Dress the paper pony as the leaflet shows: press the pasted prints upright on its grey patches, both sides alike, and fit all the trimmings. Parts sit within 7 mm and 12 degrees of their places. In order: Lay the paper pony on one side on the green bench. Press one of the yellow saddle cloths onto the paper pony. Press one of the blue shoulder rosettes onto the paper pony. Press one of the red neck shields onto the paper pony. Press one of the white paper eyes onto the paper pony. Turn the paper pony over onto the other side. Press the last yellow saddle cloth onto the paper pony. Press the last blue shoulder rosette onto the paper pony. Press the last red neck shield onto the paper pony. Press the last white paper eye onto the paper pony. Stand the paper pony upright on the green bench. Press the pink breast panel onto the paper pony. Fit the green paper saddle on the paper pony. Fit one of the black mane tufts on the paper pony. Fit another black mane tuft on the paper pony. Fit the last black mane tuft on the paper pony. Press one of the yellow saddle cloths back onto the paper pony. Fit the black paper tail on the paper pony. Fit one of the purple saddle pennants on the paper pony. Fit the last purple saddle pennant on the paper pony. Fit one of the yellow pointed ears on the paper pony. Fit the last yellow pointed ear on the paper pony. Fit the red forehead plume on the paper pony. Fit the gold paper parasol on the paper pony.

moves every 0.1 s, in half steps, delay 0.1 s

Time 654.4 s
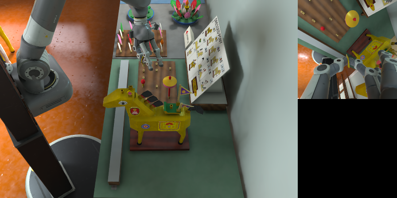C551 R484729503504594466558470424000t500490675i530598675m500509677r470599675e421607477

R480446413494532498500
R480446413496532498500
R480448413496530498500
R480448411494530498500
R480448411494532498500
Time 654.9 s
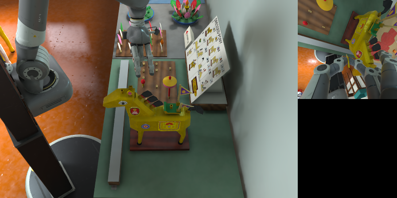C551 R478715479496593463533466412000t500490675i530598675m500509677r470599675e407599468

R480450411494532498500
R482454415494530498500
R483462425494526498500
R487474437496520500500
R492496458498514500500
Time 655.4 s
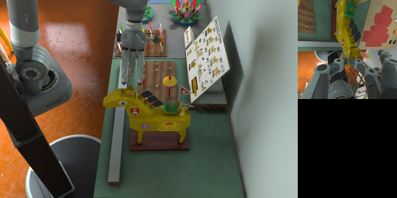C551 R473703457489592462507462408000t500490675i530598675m500509677r470599675e395596463

R497512476498506500500
R500512490
R500504498
hold
hold
R502502498502502500500
